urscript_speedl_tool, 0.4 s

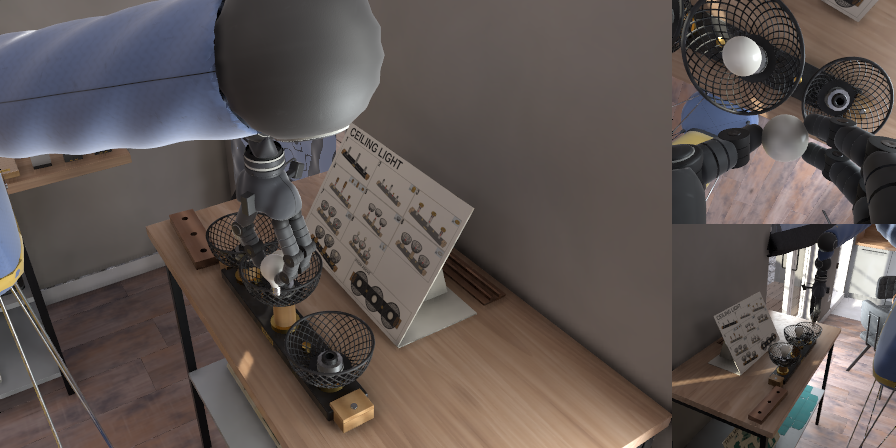R -113 638 844, 0 100 1, 79 1 -61, 36, tips 0 -30 176, 15 28 178, -15 28 178. Base. Camera 877, -1 55 83, 100 2 0

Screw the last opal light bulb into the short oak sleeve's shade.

speedl(in_tool([0.009, 0.176, 0.135, 0.00, 0.01, -0.40]), a=5)
rq_move(220)
set_thumb([0.000, 0.000, 0.000])
set_index([0.000, 0.000, 0.000])
set_middle([0.000, 0.000, 0.000])
set_base([0.000, 0.000, 0.000])
